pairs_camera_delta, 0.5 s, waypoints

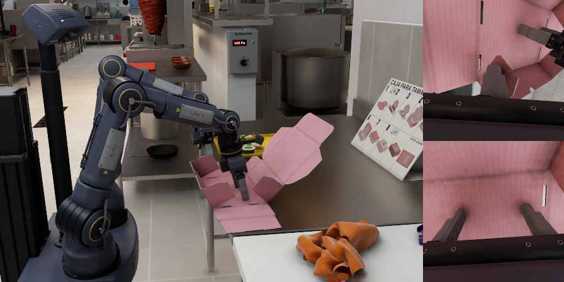R 91 149 1426, 23 92 31, 17 28 -95, 90. L 0 71 1561, 22 90 -38, 11 -41 -91, 0. Base. Camera 1366, -2 -96 -28

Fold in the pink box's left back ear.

R: position x=+0 y=+8 z=+1 rotation rx=-0.2 ry=+0.0 rz=+0.2 grip=+1 | L: position x=+43 y=-15 z=+68 rotation rx=+17.0 ry=-2.3 rz=-1.3 grip=+1 | base forward=+0 left=+0 turn_left=+0.0
